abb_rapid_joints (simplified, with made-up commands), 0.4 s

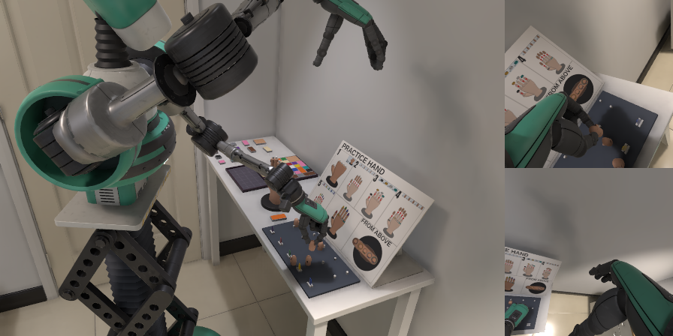R joints 123 16 -83 79 -96 95 -118, 492 13 630, 0 0 -100, 100 0 0, 96, tips 15 -12 123, 21 106 124, 4 106 125, -13 107 122, -28 104 102. L joints 26 29 -51 101 8 -70 52, 472 81 109, 0 0 -100, -100 4 0, 1, tips 15 -36 124, 16 -58 125, 7 -45 63, -10 -43 56, -22 -42 51. Torso joints 377. Base. Camera 336 -772 792, -4 88 -47, 100 5 1
T_ROB_R: MoveAbsJ [123.2,16.5,-82.7,78.9,-95.7,95.0,-118.2], v10, fine, tool0;
T_ROB_R: g_MoveTo 96.0;
T_ROB_R: Set_thumb [14.9,-12.0,123.1];
T_ROB_R: Set_index [21.1,105.6,124.2];
T_ROB_R: Set_middle [3.9,106.3,125.3];
T_ROB_R: Set_ring [-12.6,106.7,121.6];
T_ROB_R: Set_little [-28.2,104.4,102.2];
T_ROB_L: MoveAbsJ [25.6,28.6,-51.4,100.8,8.3,-69.6,51.8], v10, fine, tool0;
T_ROB_L: g_MoveTo 0.9;
T_ROB_L: Set_thumb [15.3,-36.1,123.7];
T_ROB_L: Set_index [15.8,-58.4,124.8];
T_ROB_L: Set_middle [6.9,-45.5,62.7];
T_ROB_L: Set_ring [-10.0,-43.0,55.8];
T_ROB_L: Set_little [-21.8,-42.0,51.1];
Set_torso [376.8];
Set_base [0.0,0.0,0.0];

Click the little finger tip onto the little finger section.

T_ROB_L: MoveAbsJ [29.1,51.2,-48.9,109.3,45.9,-53.0,13.2], v300, fine, tool0;
T_ROB_L: g_MoveTo 0.0;
T_ROB_L: Set_thumb [16.8,-48.3,119.5];
T_ROB_L: Set_index [17.7,-46.4,120.4];
T_ROB_L: Set_middle [6.8,-44.7,63.3];
T_ROB_L: Set_ring [-10.1,-43.3,55.6];
T_ROB_L: Set_little [-21.1,-41.2,51.0];
Set_base [-0.1,0.0,0.0];
